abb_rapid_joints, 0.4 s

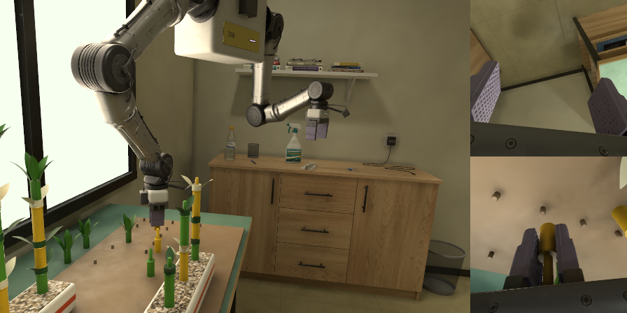R joints 17 54 -115 101 -5 -45 50, 33 -320 68, 0 0 -100, 85 -53 0, 17. L joints -16 14 -3 133 14 -115 13, 273 264 309, 0 0 -100, 0 -100 0, 94. Torso joints 652. Base. Camera 758 -923 441, -58 79 -18, 80 60 4
T_ROB_R: MoveAbsJ [17.3,53.6,-115.2,100.5,-4.7,-45.0,49.7], vmax, fine, tool0;
T_ROB_R: g_MoveTo 17.1;
T_ROB_L: MoveAbsJ [-15.7,14.3,-2.9,132.6,14.3,-115.0,13.0], vmax, fine, tool0;
T_ROB_L: g_MoveTo 94.0;
Set_torso [652.1];
Set_base [0.0,0.0,0.0];

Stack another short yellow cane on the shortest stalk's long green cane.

T_ROB_R: MoveAbsJ [21.3,66.3,-116.0,121.1,-3.4,-52.9,45.6], vmax, fine, tool0;
T_ROB_R: g_MoveTo 0.0;
